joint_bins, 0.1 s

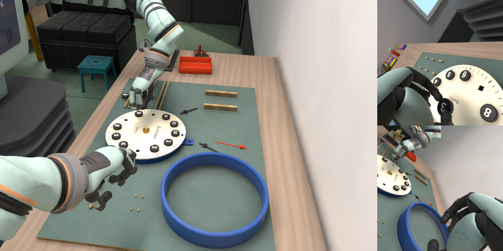R joints 68 98 -70 104 -39 46 95, 490 -310 172, 15 27 -95, 45 84 31, 17, tips 14 18 90, 14 60 92, 5 37 62. L joints 76 48 -68 100 128 -73 -33, 433 39 84, -1 -1 -100, 37 93 -1, 10, tips 14 -22 91, 15 -53 92, 6 -38 53. Torso joints 214. Base. Camera 622 -597 520, -8 79 -60, 99 12 3

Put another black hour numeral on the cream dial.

128 128 128 128 128 128 128 54 128 128 128 128 128 128 128 128 128 136 105 127 103 141 110 114 0 128 128 128 128 128 128 128 128 128 128 128 128 128
